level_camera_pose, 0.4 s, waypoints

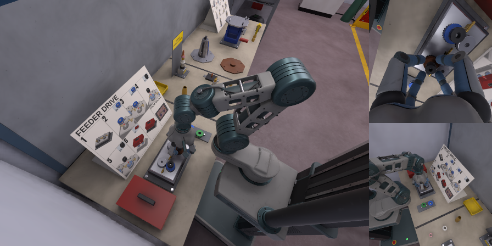R 30 661 328, 0 100 0, -80 0 60, 41, tips 0 -30 158, 31 0 157, 0 30 157, -30 0 158. Base. Camera 1529, 6 82 57, 100 -7 0
R507665332500600500420500560041t500500500i500500500m500500500r500500500 B500500500

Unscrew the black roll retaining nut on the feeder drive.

R507665332500600500420500560031t500506500i496500501m500496501r505500500
